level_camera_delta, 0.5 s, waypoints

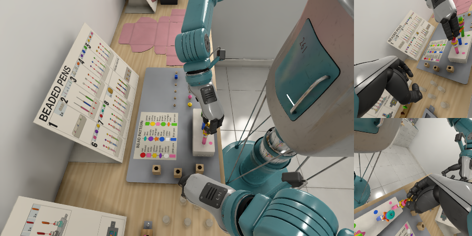R 85 485 299, -1 100 1, 36 1 -93, 7, tips 15 35 124, 24 57 125, 6 57 125. L 48 448 85, 0 100 1, 85 0 -53, 13, tips 17 -27 106, 17 -66 107, 6 -44 74. Base. Camera 660, -1 84 55, 100 1 0

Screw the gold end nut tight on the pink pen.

R501499499500593500493t501508498i499497499m500497498 L500500500499500500501t500500500i500500500m500500499 B500500500
